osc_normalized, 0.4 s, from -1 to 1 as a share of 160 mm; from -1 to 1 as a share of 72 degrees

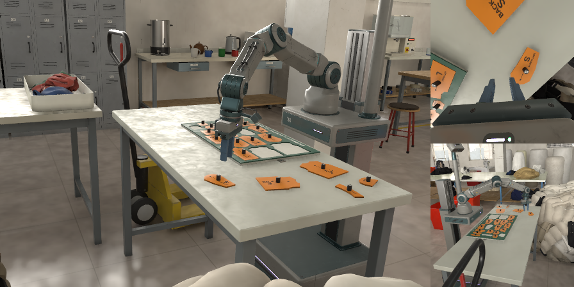R 663 287 887, 3 -6 -100, 78 63 -2, 32. Base. Camera 1275 1430 1329, -43 -85 -30, -90 44 4

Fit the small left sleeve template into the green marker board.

[0.236, 0.215, -0.094, -0.009, -0.010, 0.084, 0.43, 0.000, 0.000, 0.000]
